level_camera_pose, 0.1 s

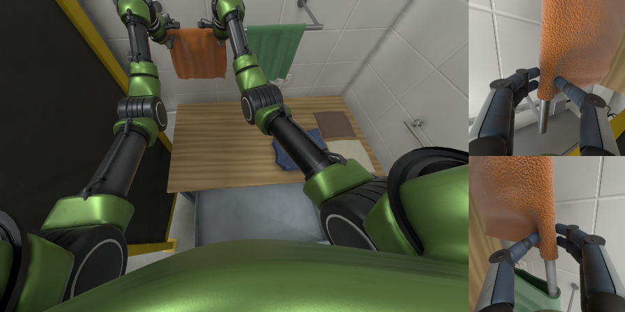R -72 346 790, -21 48 85, -3 -87 48, 22, tips 0 -19 146, 12 20 148, -12 20 148. L -269 343 771, 7 48 87, 4 87 -49, 22, tips 0 20 145, 12 -19 148, -12 -20 148. Base. Head -8 62. Camera 1749, 0 89 46, 100 0 0
R482587448479548585497413548022t500500500i500500500m500500500 L433586443507548587504587451022t500500500i500500500m500500500 B500500500 E500500

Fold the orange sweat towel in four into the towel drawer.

R482586446479548585497413548007t500511497i500489496m500489497 L433585442507548587504587451007t500489497i500512496m500512496
